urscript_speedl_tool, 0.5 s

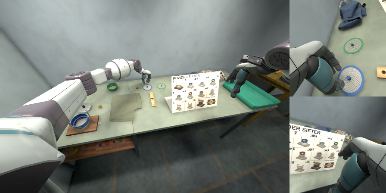R 474 331 414, 0 100 0, 42 0 91, 119, tips 21 -14 152, 30 130 154, 6 130 155. L 15 601 828, 0 100 0, -77 0 -63, 27, tips 21 -34 153, 30 -81 155, 6 -82 155. Base. Head 25 45. Camera 670, 0 70 71, 100 0 0

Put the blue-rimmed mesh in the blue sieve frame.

speedl(in_tool([0.000, 0.000, 0.000, 0.00, 0.00, 0.00]), a=5) # right
rq_move(0) # right
set_thumb([0.000, 0.000, 0.000]) # right
set_index([0.000, 0.000, 0.000]) # right
set_middle([0.000, 0.000, 0.000]) # right
speedl(in_tool([0.000, 0.000, 0.013, 0.00, 0.00, 0.00]), a=5) # left
rq_move(197) # left
set_thumb([0.000, 0.000, 0.000]) # left
set_index([0.000, 0.000, 0.000]) # left
set_middle([0.000, 0.000, 0.000]) # left
set_base([0.000, 0.000, 0.000])
set_head([0.00, 0.00])
